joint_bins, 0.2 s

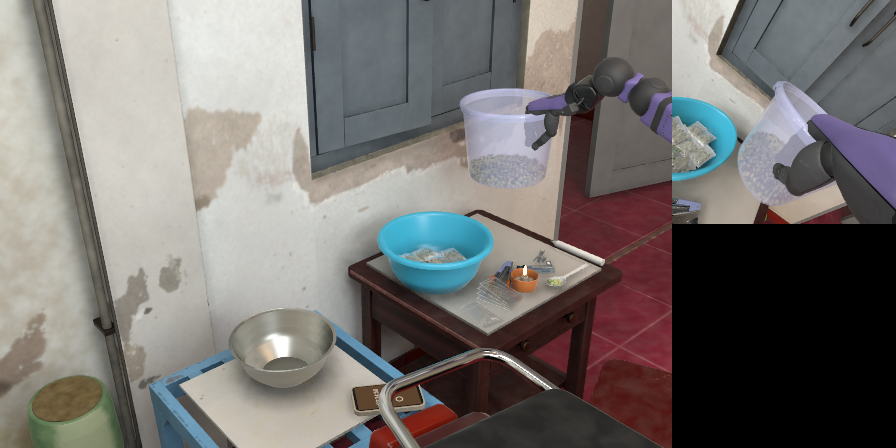R joints 12 16 98 -23 -63 12, 598 -44 274, 22 1 -98, 98 1 22, 0, tips 16 43 121, 20 58 122, 5 53 122, -13 52 119, -27 64 107. Torso joints 164. Base. Camera -359 1243 900, 70 -54 -46, -63 -78 -4

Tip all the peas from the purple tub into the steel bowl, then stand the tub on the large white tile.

126 128 129 133 127 125 0 128 128 128 128 128 128 128 128 128 128 128 128 128 128 128 128 128 128 128
